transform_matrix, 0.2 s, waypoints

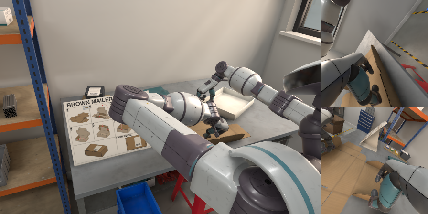R 929 -234 92, -7 0 -100, 14 99 -1, 14, tips 25 34 133, 26 83 135, 9 54 93. L 682 -151 42, 40 3 -92, -6 100 0, 24, tips 24 -27 133, 25 -89 135, 9 -54 93. Base. Camera -126 542 800, 79 -35 -51, -38 -92 6
right matrix: -0.987 0.145 -0.074 0.929 0.145 0.989 0.003 -0.234 0.074 -0.008 -0.997 0.092; gripper: 0.014; thumb: 0.025 0.034 0.133; index: 0.026 0.083 0.135; middle: 0.009 0.054 0.093
left matrix: -0.914 -0.063 0.401 0.682 -0.057 0.998 0.025 -0.151 -0.402 0.000 -0.916 0.042; gripper: 0.024; thumb: 0.024 -0.027 0.133; index: 0.025 -0.089 0.135; middle: 0.009 -0.054 0.093
base: 0.000 0.000 0.000

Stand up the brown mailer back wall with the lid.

right matrix: -0.981 0.179 -0.073 0.927 0.179 0.984 0.014 -0.245 0.074 0.001 -0.997 0.076
left matrix: -0.914 -0.060 0.401 0.682 -0.055 0.998 0.024 -0.151 -0.402 0.000 -0.916 0.014; thumb: 0.024 -0.026 0.133
